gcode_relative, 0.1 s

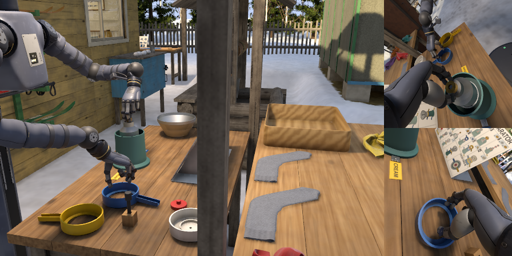R 442 -193 71, 0 1 -100, 82 57 1, 53, tips 15 12 125, 24 81 125, 7 81 125, -10 40 66, -21 39 60. L 435 144 219, 0 -1 -100, 13 99 -1, 28, tips 14 -26 125, 25 -70 126, 6 -68 125, -10 -40 59, -22 -40 54. Base. Camera 669 -1314 614, 3 96 -29, 100 -3 -1

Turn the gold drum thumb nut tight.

T1 G91 G1 X0.0 Y0.0 Z0.0 A0.0 B0.0 C0.0 S53.6
T2 G91 G1 X0.4 Y0.3 Z-0.1 A0.3 B0.3 C8.7 S38.6
T2 M100 (thumb) -0.2 3.8 -1.1
T2 M100 (index) -0.3 -3.8 -1.1
T2 M100 (middle) 0.0 -3.9 -0.1
T2 M100 (ring) 0.0 0.0 1.9
T2 M100 (little) -0.3 0.0 1.8
